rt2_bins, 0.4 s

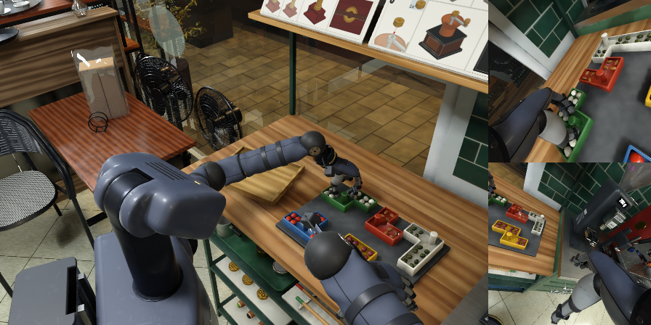R 404 -76 1090, 0 0 -100, 100 0 0, 96, tips 15 -12 123, 21 106 124, 4 106 125, -13 107 122, -28 104 102. L 625 384 908, 0 0 -100, -99 17 0, 27, tips 15 -26 124, 24 -68 125, 6 -68 125, -10 -40 66, -21 -39 60. Base. Camera 90 -434 1761, 21 77 -60, 95 -31 -7

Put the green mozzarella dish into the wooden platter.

0 128 128 128 128 128 128 0 128 128 128 128 128 128 128 128 128 128 128 128 128 128 128 128 128 120 128 128 128 224 128 125 128 128 132 128 129 133 128 128 128 128 128 128 128 128 128 128
